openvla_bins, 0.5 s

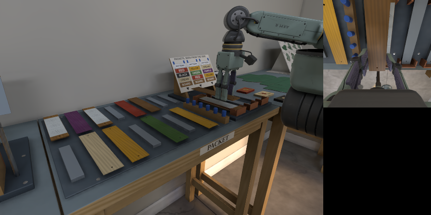R 236 -52 663, 0 93 36, 80 -22 56, 45. Base. Camera 260, -1 -93 -36

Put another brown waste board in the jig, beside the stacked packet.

189 123 169 128 128 128 84 128 128 128
